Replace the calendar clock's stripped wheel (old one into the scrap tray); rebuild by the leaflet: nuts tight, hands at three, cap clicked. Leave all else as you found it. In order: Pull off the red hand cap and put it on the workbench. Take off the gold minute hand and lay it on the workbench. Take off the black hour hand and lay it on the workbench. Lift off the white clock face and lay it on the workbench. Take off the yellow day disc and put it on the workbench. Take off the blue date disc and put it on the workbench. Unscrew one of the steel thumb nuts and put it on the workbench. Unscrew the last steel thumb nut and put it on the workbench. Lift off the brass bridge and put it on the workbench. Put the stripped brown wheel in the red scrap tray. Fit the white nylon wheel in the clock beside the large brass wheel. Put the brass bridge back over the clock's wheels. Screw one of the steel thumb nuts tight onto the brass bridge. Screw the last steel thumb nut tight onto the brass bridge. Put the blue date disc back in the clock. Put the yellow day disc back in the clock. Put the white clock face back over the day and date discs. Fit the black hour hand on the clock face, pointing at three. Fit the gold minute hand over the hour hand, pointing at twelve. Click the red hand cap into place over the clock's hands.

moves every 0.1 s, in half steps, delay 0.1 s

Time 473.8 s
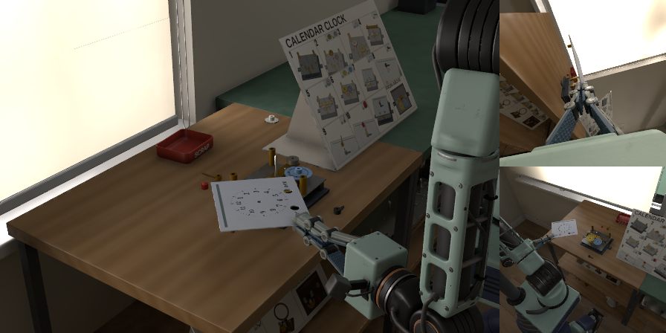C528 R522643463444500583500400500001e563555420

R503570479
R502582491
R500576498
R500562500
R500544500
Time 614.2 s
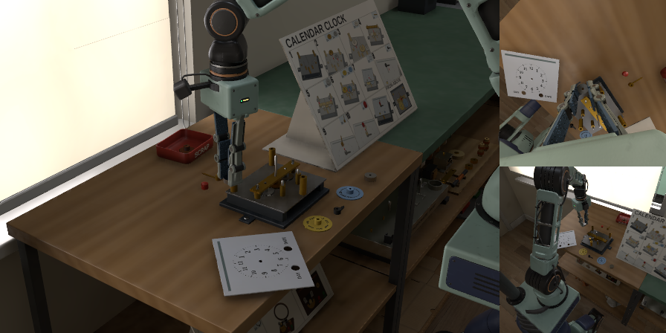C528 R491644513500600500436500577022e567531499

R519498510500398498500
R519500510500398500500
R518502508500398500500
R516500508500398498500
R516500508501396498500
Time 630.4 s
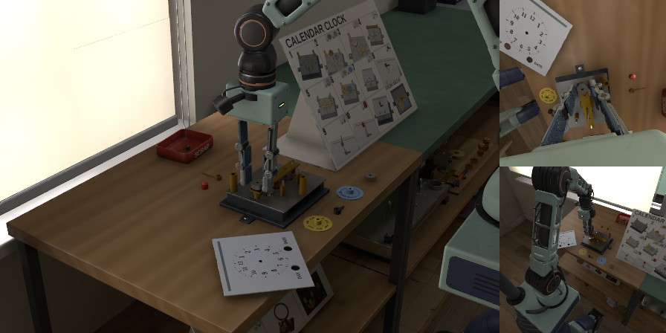C528 R503651520500600500409500542034e572529500

R500500500500384500500
R500502502500384500500
R500500500500384498500
R500500500501384498500
R500500500500388500500
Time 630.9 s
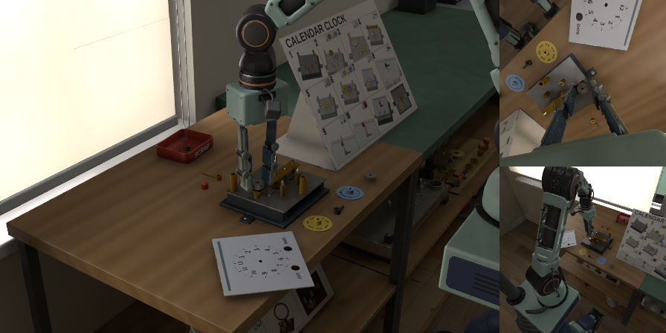C528 R503651520500600500422500437034e574530508

R502500500500408500500e513510536
R500502500500436500466e515516544
R498502500500466500500
hold
hold
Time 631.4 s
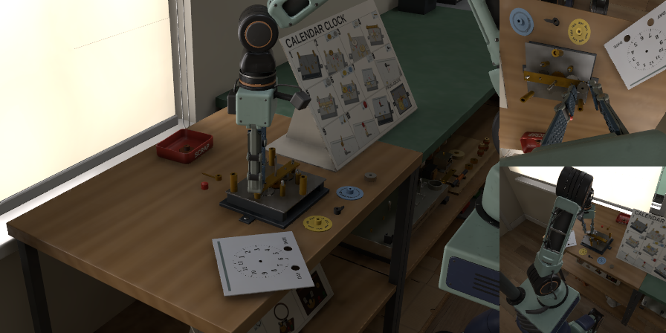C528 R503651520500600500484500401026e577533516

hold
R500498500500500500500
hold
hold
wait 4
R500496500500534500500e504502509
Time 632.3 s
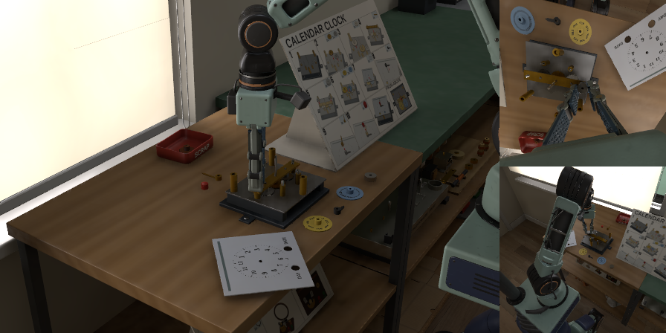C528 R503651519500600500485500401022e577533516

R500496500500570500500
R500496500500594502500
R500496500500606502500
R500496500499612502500
R500496498499612502500
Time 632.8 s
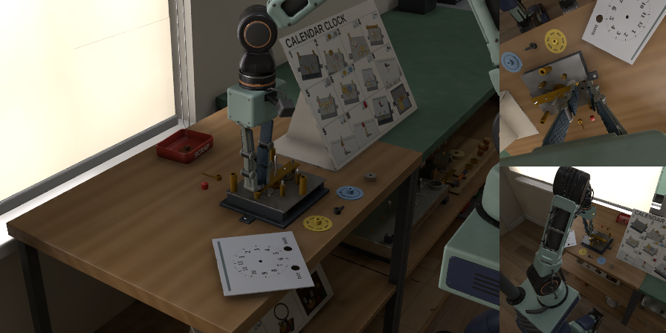C528 R503651520500600500428500431022e576532513

R500496498500612502500
R500496498500612502500
R500496498500614502500
R498496499500614502500
R498496499500612502500
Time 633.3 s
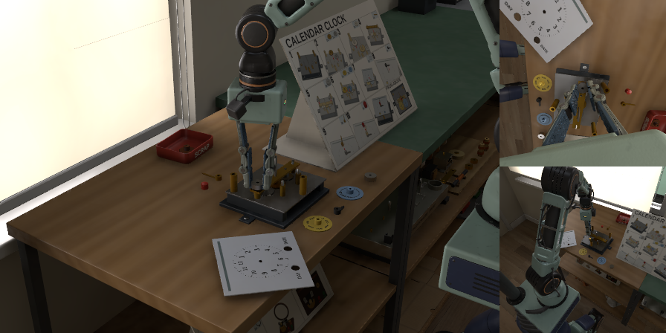C528 R503651520501600500405501531022e574530505

R498496499500612502500
R498496499501612504500
R498496499501612504500
R496496499500614502500
R496496499500612502500
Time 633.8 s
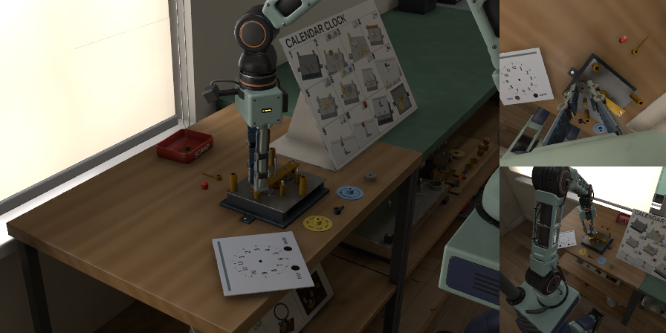C528 R504651520501600500482500598022e571529499

R496496499500612502500
R496496501500612502500
R496496501500612502500
R496496501500612502500
R498496500502612501500
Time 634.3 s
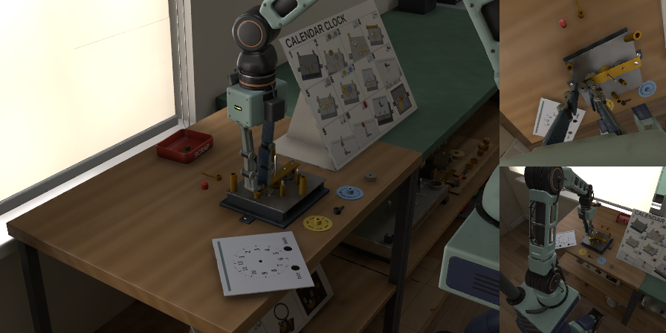C528 R503651519501600499578500563022e569528493

R498496500502612501500
R498496500500612502500
R499496502500612502500
R500496502500612502500
R500496500502612501500
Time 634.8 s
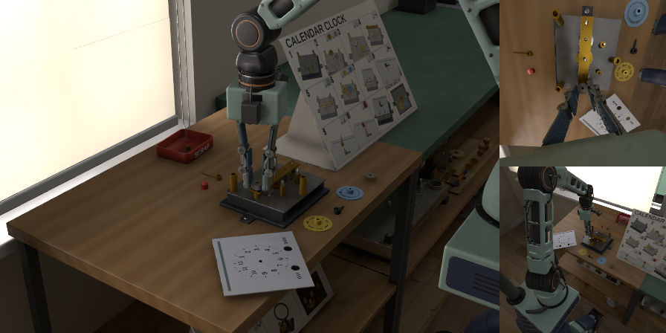C528 R503651519501600499592499461022e566529488

R500496500502612501500
R500496500500612502500
R502496500500612502500
R502496500500610500500
R502496500500590500500e489506472
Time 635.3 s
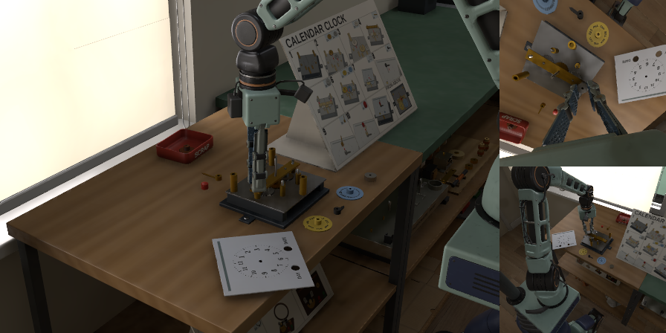C528 R503651520500600500510500401022e564530481

R501496498500564500512
R501496498500534500500
hold
hold
hold
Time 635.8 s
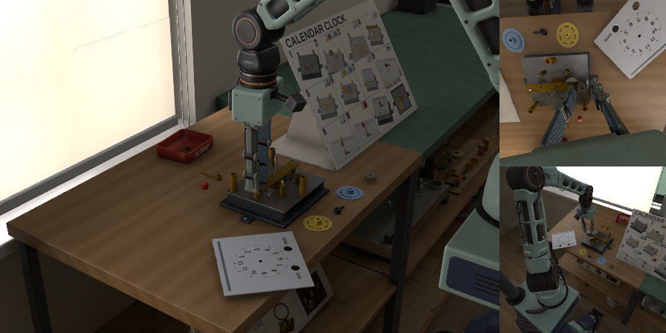C528 R503651520499600500460500408034e562530477

hold
hold
hold
R500502500
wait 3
R500500500500466500500
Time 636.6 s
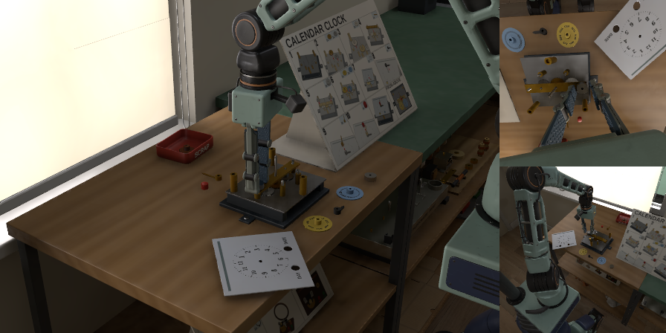C528 R503651520500600500461500408034e562531477

R500500500500428500500
R500500502502402500500
R500500500502390500500
R500500500500386498500
R500500500500384498500
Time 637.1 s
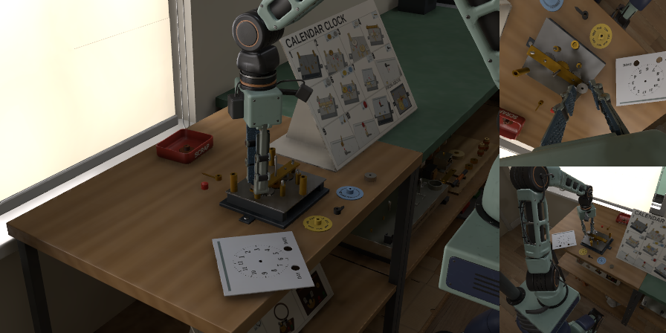C528 R503651519500600500538500407034e564529481

R500500500500382500500
R500500500500382500500
R500500500500382500500
R500500500500384500500
R500498502500384498500
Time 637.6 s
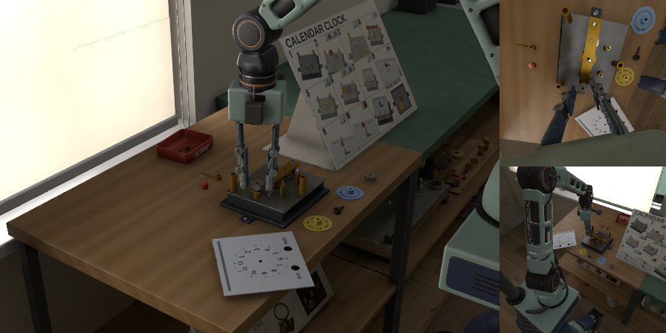C528 R503651519500600500600500494034e567529488

R499498502500384498500
R500500500500382500500
R502502500500384500500
R500500500502384500500
R498500500502382500500
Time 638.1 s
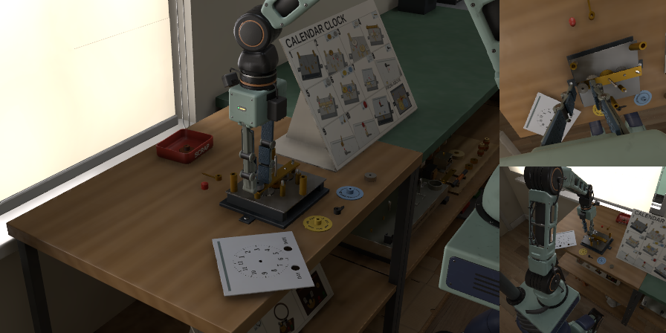C528 R503651520500600500550500587034e569528494

R500500500500384498500
R500500500500384498500
R500500500500382500500
R502500500500382500500
R500500500501382498500
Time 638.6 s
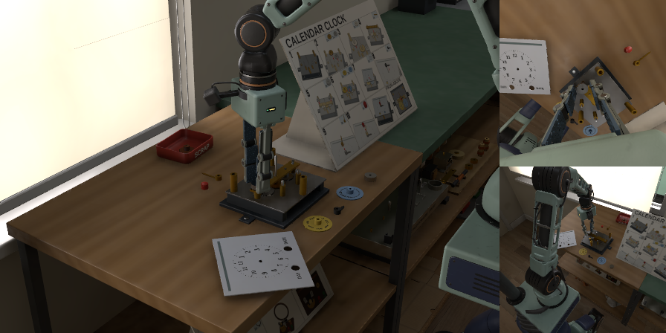C528 R503651520500600500444500583034e572529500

R500502500501382498500
R500502500500384498500
R500500502500386500500
R498500500500382500500
R500500500500382498500
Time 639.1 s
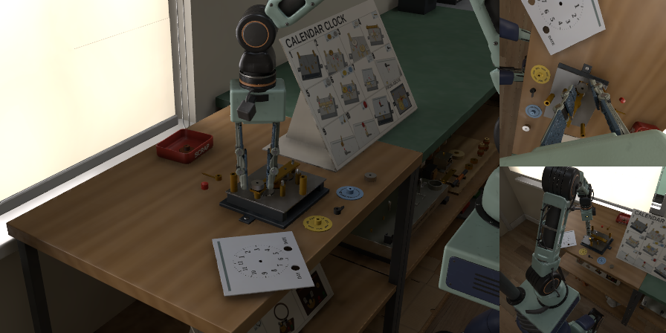C528 R503651520500600500401500486034e574530507

R500500500500384498500
R500500500500388500500
R500500500500408500500
R500500500500434500466
R500500500500466500500
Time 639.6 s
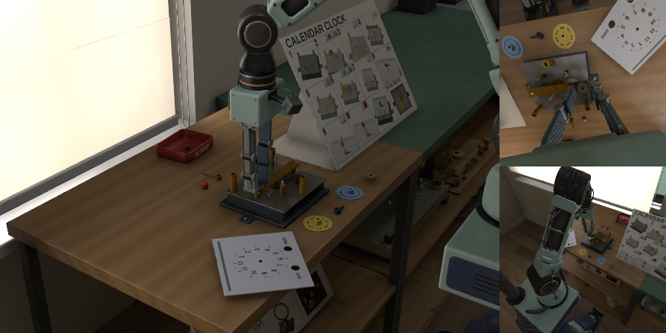C528 R503651520500600500457500410034e577532515

hold
hold
hold
hold
hold
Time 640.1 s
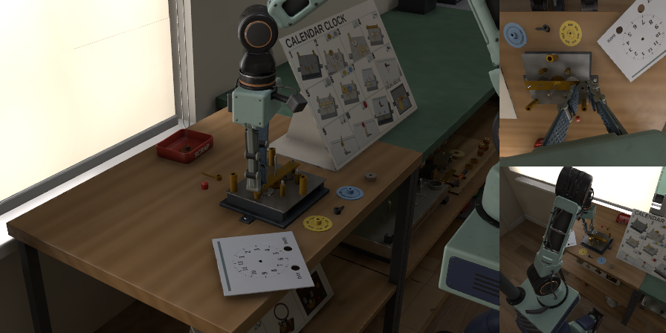C528 R503651520500600500466500406022e577533516

hold
R500500500500532500500
R500500500500568500500
R500500500500590500500
R500500500500604502500
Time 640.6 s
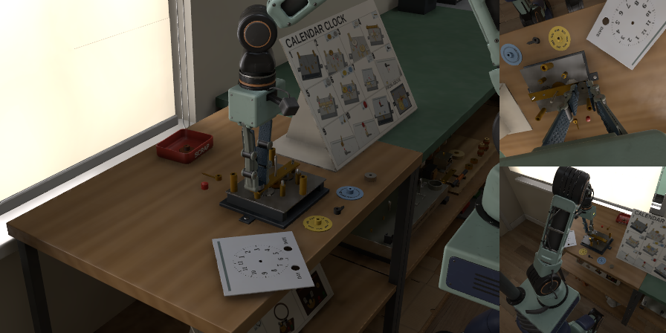C528 R503651520500600500436500423022e576532514

R500500500500608502500
R500500498500608502500
R500500498499612502500
R500500498499610502500
R500500498500610502500
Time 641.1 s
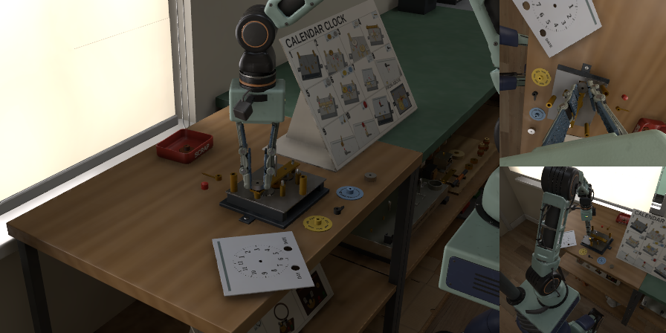C528 R503651520500600500401500516022e574530506

R498500499500612502500
R498500499500612502500
R498500499500610502500
R498500499500610502500
R498500499501610504500
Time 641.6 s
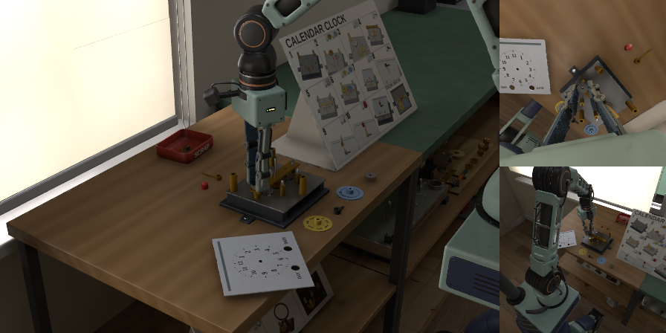C528 R504651520501600500465501594022e571529500

R496500499501610504500
R496500499500610502500
R496500501500610502500
R496500501500610502500
R496500501500610502500
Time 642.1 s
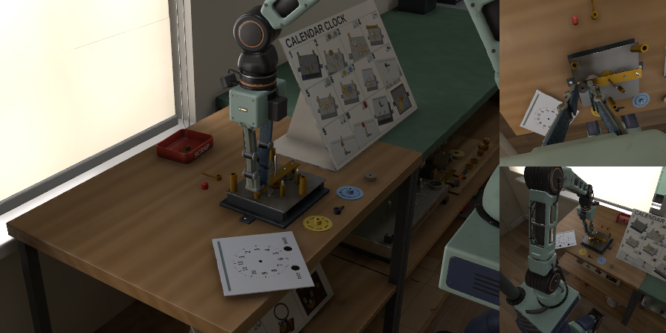C528 R504651519501600500564500577022e569528494

R496500501500610502500
R498500500500610502500
R498500500500610502500
R499500502500610502500
R499500502500610502500
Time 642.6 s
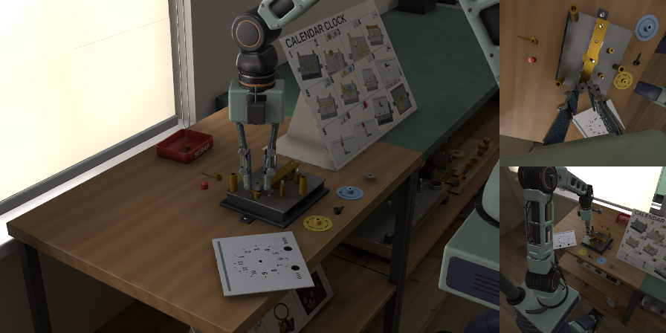C528 R503651519501600499599499483022e567529488

R500500502500610502500
R500500500502610501500
R500500500502612501500
R502500500500610502500
R502500500500610500500
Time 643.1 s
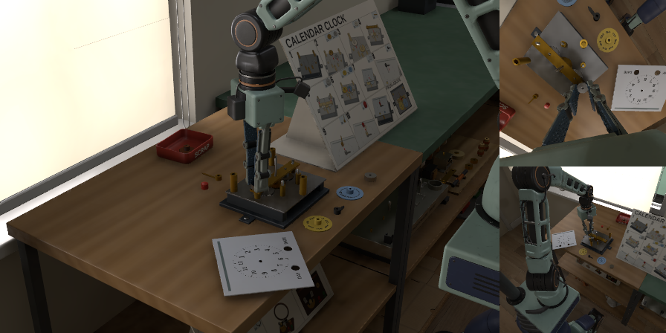C528 R503651520500600500534500406022e564530483

R502500500500608500500
R501500498500590500500
R501500498500564500500
R501500498500538498500e490506484
hold
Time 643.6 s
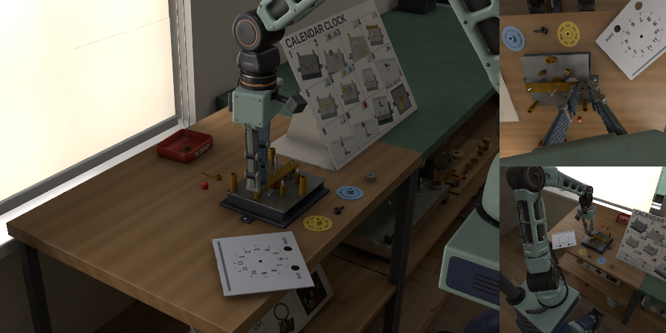C528 R503651520500600500459500409023e562531477

hold
hold
R500500498500504500511
hold
hold
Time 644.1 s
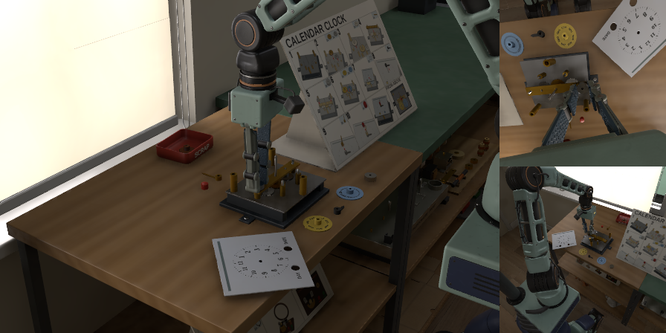C528 R503651519500600500455500411030e561531476

R500500502500500500500
hold
R500500500
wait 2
R500488500
R502474501
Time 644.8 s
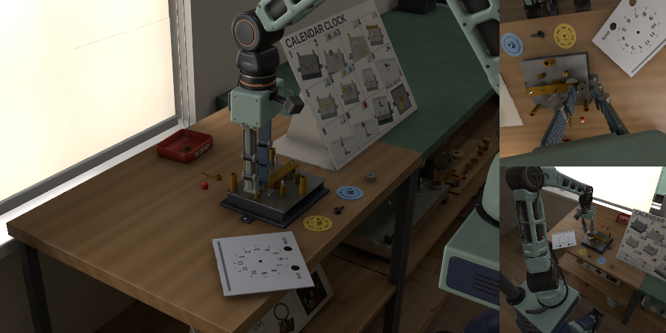C528 R503651520500600500455500411034e561531476

R514456507
R523446511500496500500
R528458514500482500500
R530478515500462498500
R538490520500434498500
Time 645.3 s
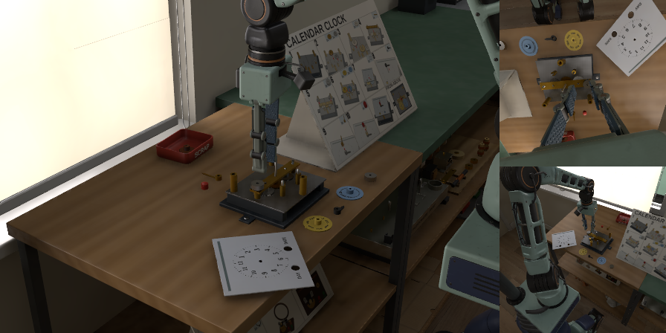C528 R507640522499600500461500408034e569526476

R545492526500412500500
R559494531500400500500
R568498537501396498500
R575500540501396498500
R575500540500396500500
